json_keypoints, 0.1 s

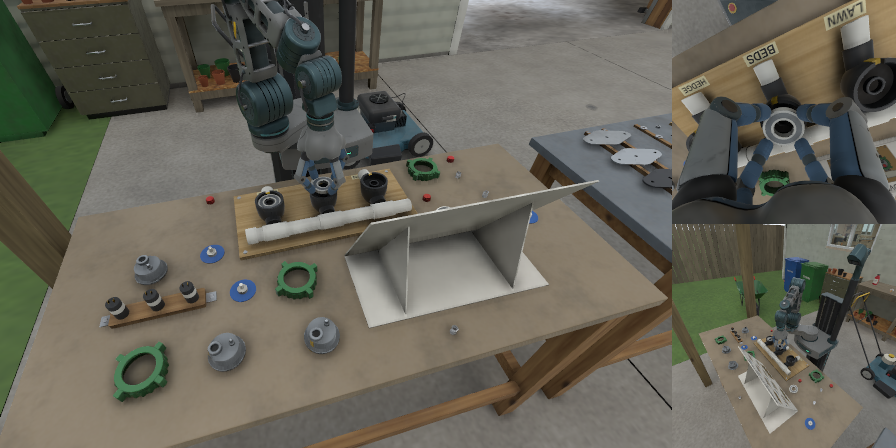R 372 -28 102, 0 0 -100, 92 39 0, 52, tips 0 -37 157, 36 0 157, 0 35 157, -35 0 157. Base. Camera 1035 -173 647, -67 18 -72, 27 96 -1
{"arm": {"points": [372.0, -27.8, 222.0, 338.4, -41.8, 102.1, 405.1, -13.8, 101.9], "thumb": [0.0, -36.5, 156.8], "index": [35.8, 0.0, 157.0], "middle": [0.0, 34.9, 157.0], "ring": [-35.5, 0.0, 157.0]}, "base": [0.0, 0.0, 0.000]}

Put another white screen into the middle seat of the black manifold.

{"arm": {"points": [371.9, -27.8, 213.4, 345.3, -38.9, 93.4, 398.4, -16.6, 93.4], "thumb": [0.0, -29.4, 154.8], "index": [24.8, 0.0, 153.8], "middle": [0.0, 24.1, 153.7], "ring": [-24.6, 0.0, 153.9]}}
